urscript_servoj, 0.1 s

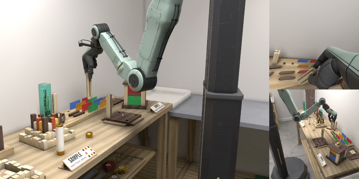R joints 36 14 117 -9 -93 12, 517 -329 217, 2 -1 -100, 63 -78 2, 7, tips 19 37 148, 21 72 150, 9 54 76, -13 51 67. Torso joints 805. Base. Camera -4 1083 467, 19 -96 -21, -98 -19 1
servoj([0.6222, 0.2416, 2.0365, -0.1575, -1.6303, 0.2060])
rq_move(240)
set_thumb([0.019, 0.037, 0.148])
set_index([0.021, 0.072, 0.150])
set_middle([0.009, 0.054, 0.076])
set_ring([-0.013, 0.051, 0.067])
set_torso([0.805])
set_base([0.000, 0.000, 0.0000])

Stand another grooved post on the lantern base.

servoj([0.6511, 0.1899, 2.1167, -0.2406, -1.6852, 0.2927])
rq_move(255)
set_thumb([0.020, 0.049, 0.145])
set_index([0.023, 0.060, 0.146])
set_middle([0.009, 0.053, 0.077])
set_base([0.000, 0.000, 0.0004])
